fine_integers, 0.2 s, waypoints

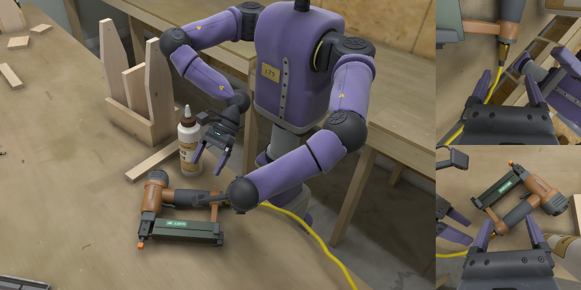R 359 16 134, 73 13 -67, 18 -98 0, 60. L 342 119 92, -44 -47 -76, -51 -57 64, 60. Camera 760 502 745, -51 -56 -65, -74 67 0
35874,1615,13367,-27917,-2490,-12480,5972,34159,11945,9246,23070,-8841,-3361,6039

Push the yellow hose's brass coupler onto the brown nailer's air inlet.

done
